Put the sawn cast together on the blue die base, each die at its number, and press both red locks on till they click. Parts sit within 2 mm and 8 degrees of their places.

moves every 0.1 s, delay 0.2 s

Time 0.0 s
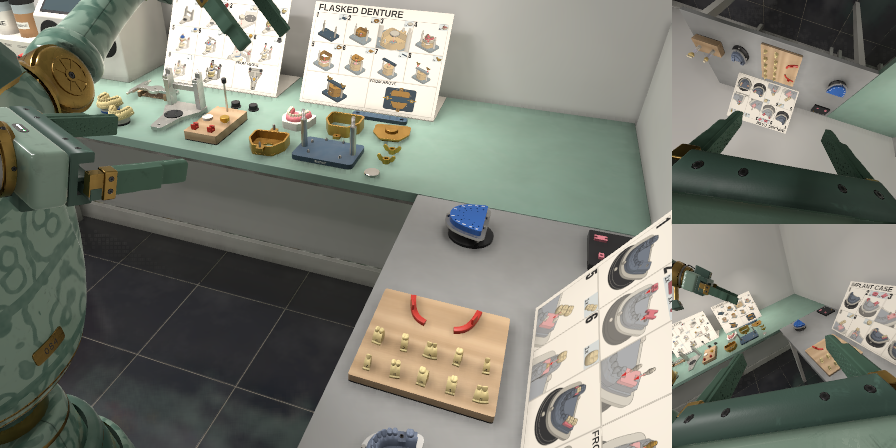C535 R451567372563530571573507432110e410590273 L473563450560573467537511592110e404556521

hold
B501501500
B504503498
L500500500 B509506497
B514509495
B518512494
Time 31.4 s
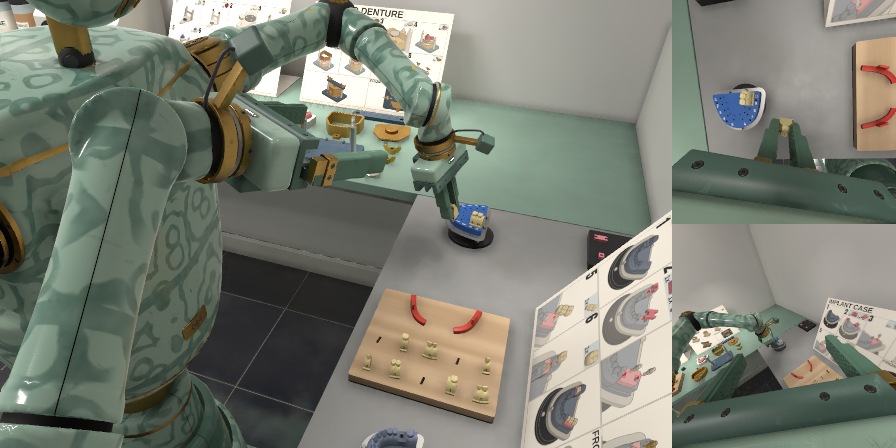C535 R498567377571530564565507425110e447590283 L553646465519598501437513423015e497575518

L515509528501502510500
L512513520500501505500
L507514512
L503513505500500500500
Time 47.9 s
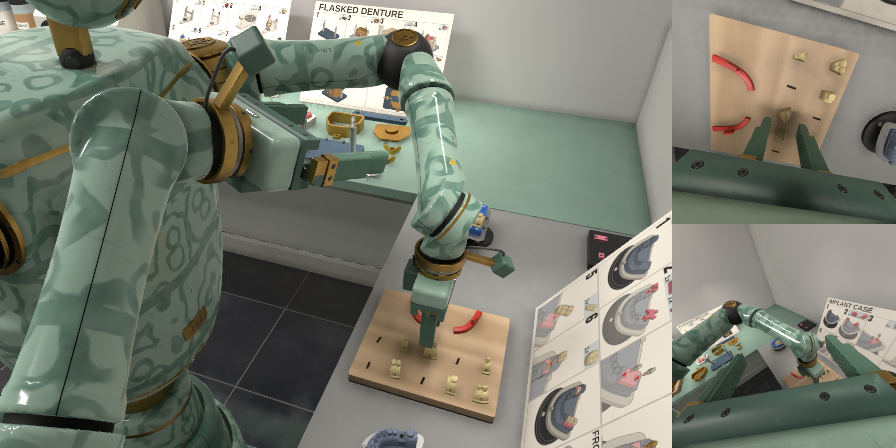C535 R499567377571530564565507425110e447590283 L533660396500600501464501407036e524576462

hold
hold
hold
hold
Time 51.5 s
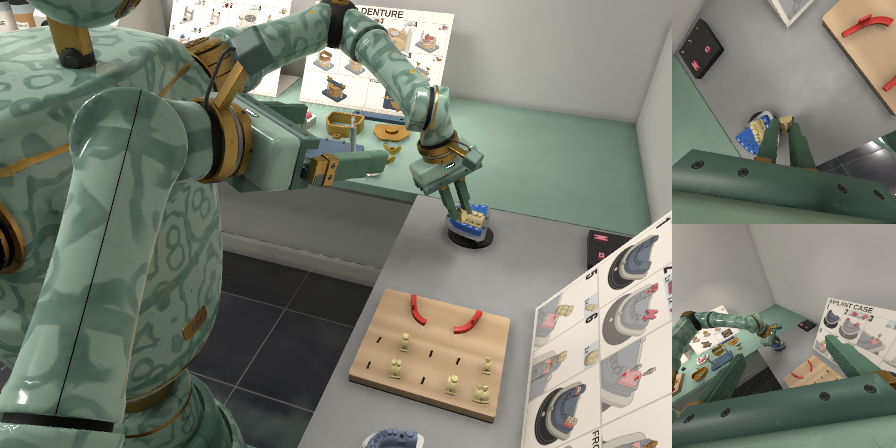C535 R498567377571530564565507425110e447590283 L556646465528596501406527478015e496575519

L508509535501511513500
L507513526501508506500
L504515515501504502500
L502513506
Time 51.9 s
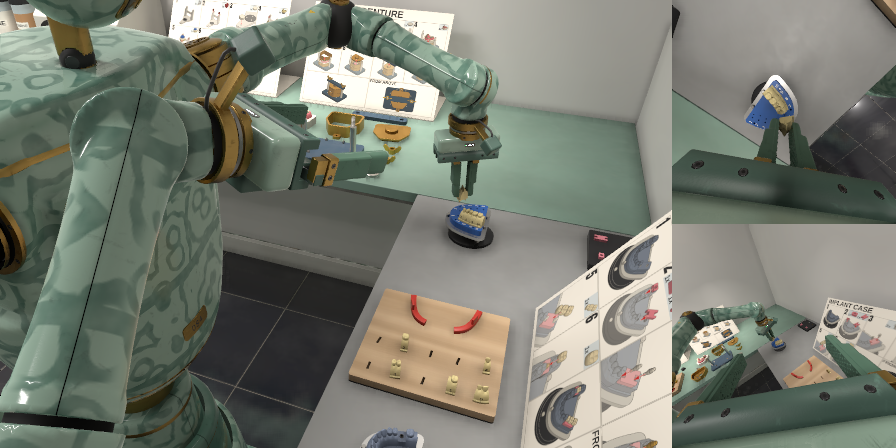C535 R499567377571530564565507425110e447590283 L560649483503600501400503499016e498576518

L501509502500500500500e502498498
hold
L500501500
hold
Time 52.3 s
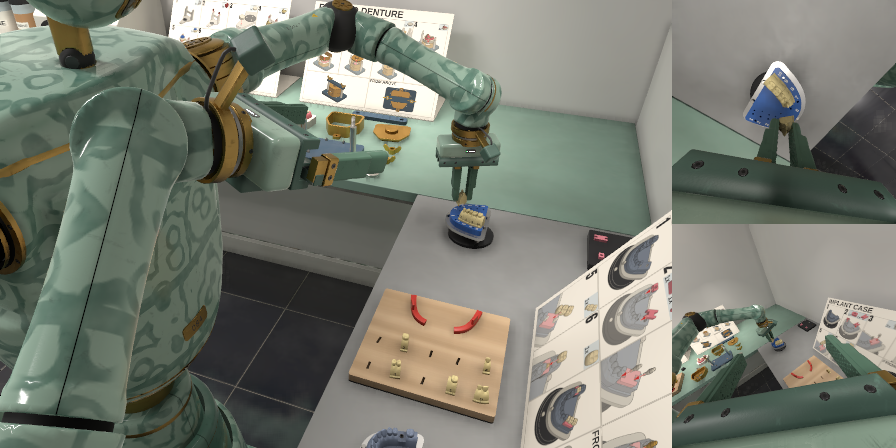C535 R499567377571530564565507425110e447590283 L560654485502600501400502500016e499576517

hold
hold
L499500499
L499501497500500501500
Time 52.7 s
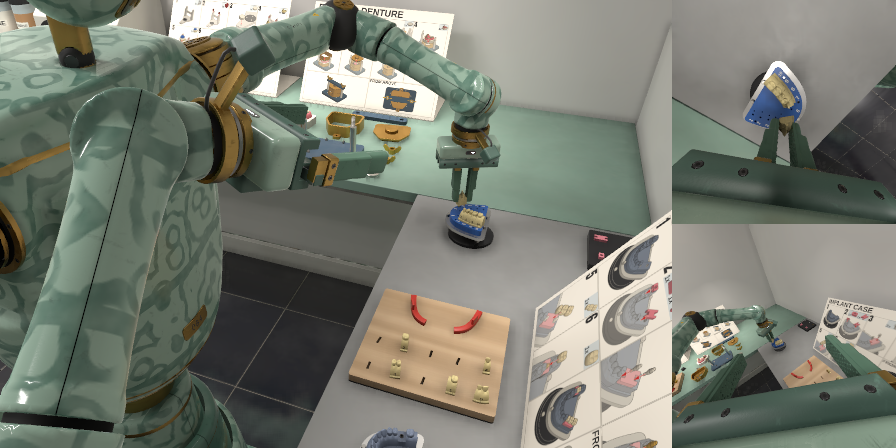C535 R499567377571530564565507425110e447590283 L560654485502600501400502500016e499576517

L499503496
L500503495501500501500
L499503496501500501500
L499503497
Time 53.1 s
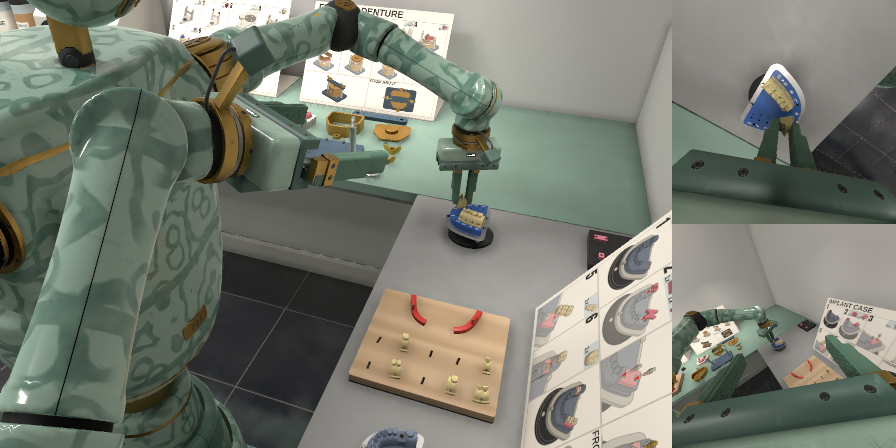C535 R499567377571530564565507425110e447590283 L560655483501600502400501500016e500576516

L499504498
L500503498
L500502498
L500501499
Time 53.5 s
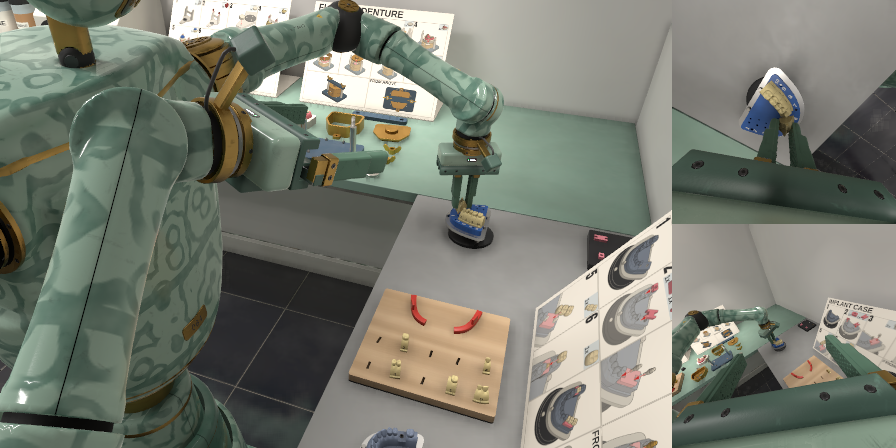C535 R499567377571530564565507425110e447590283 L560657482500600502400500500016e501577515

L500501500
L500502500
L499502500
L499503500
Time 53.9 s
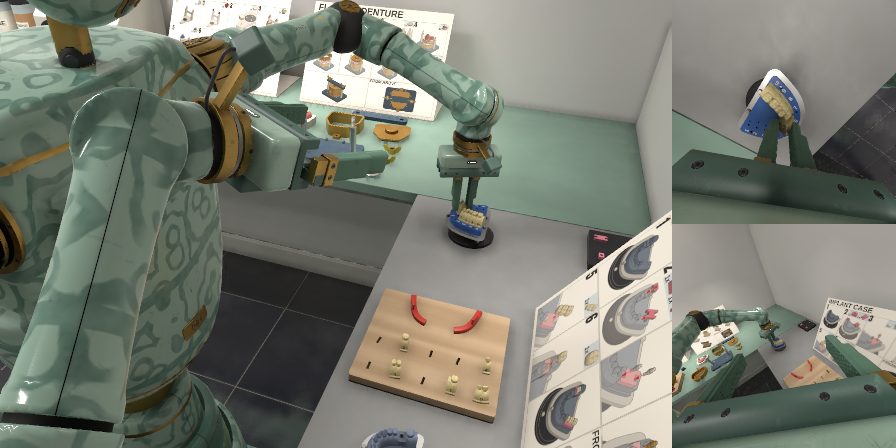C535 R498567377571530564565507425110e447590283 L560657482500600502400500500016e501577514

L500504500
L500504500
L499504500
L499503500
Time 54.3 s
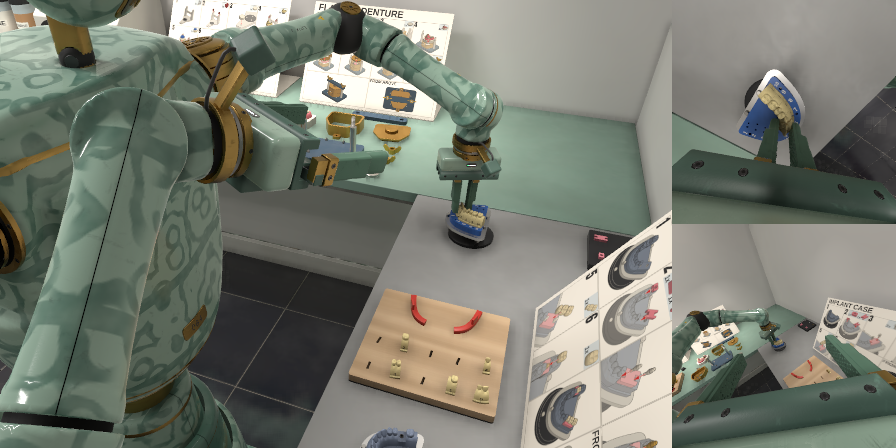C535 R498567377571530564565507425110e447590283 L560659482500600502400500500016e502577514

hold
hold
L500500500
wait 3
L499500500500500500514
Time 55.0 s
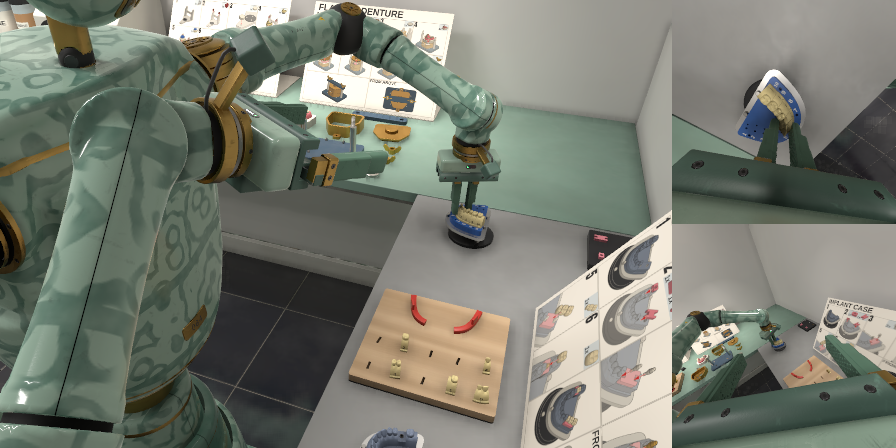C535 R498567377571530564565507425110e447590283 L560659482500600502400500500016e502578514

L499500500500500500507
hold
L500499500
L500497500
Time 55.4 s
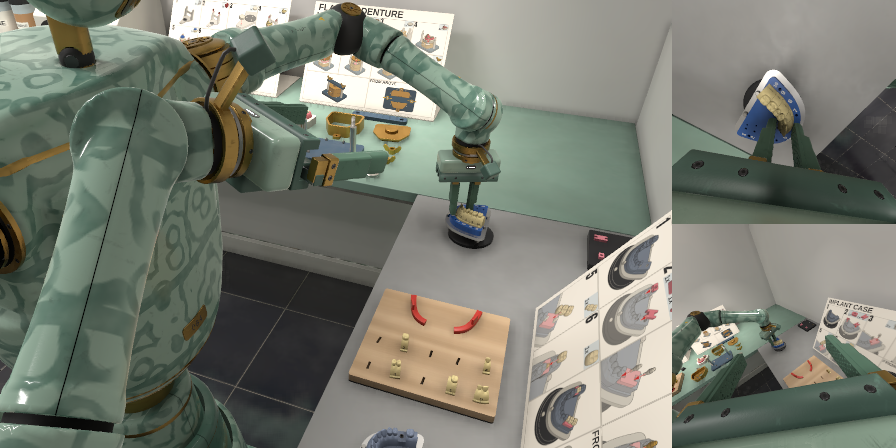C535 R499567377571530564565507425110e447590283 L560660482500600502400500500023e502578514

L500491499
L499485497
L498478490500497499500
L498475481500494496500
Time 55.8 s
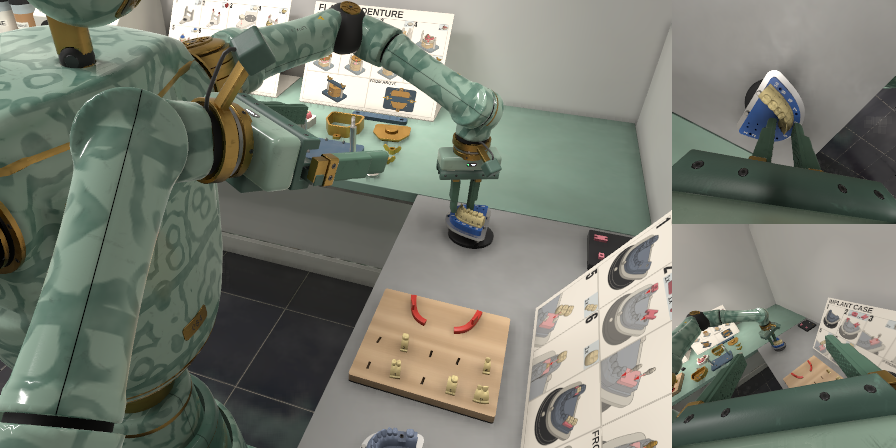C535 R499567377571530564565507425110e447590283 L560655481500600502400500499023e501577514

L498477468500491490500
L498483458499487483505
L499489450495484477500
L498493444490482474500
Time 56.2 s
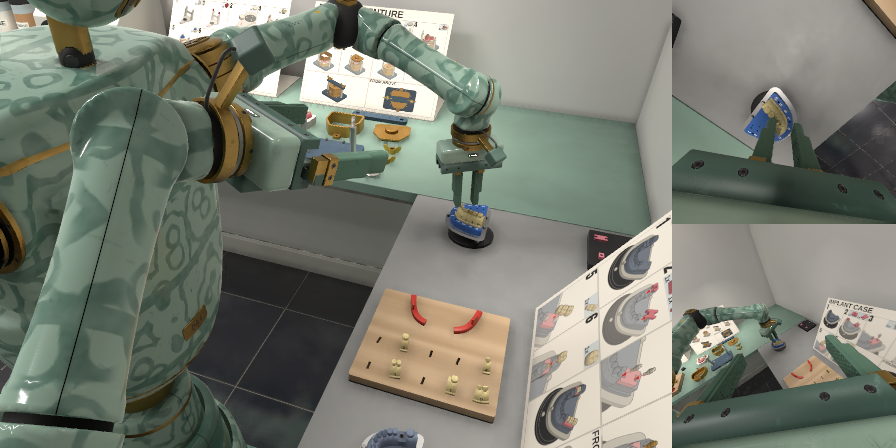C535 R499567377571530564565507425110e447590283 L560647466518598503403519484028e501574515

L497496439484480477500e511499488
L495499436480479482503e518499479
L493502433478478492500e525500469
L491504431477477501504e528501461
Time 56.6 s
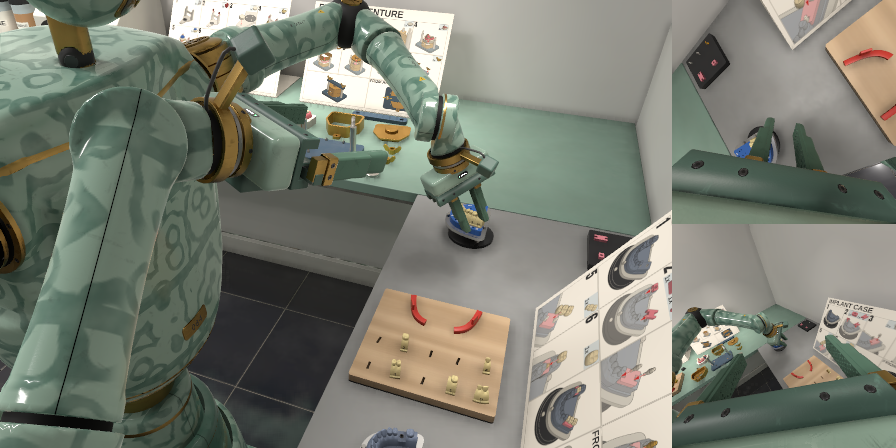C535 R498567377571530564565507425110e447589283 L559646444546589494419539455031e505573510

L491505431477477506500e527503457
L490503432479477509500
L488505435485478516500
L487506438492478523500
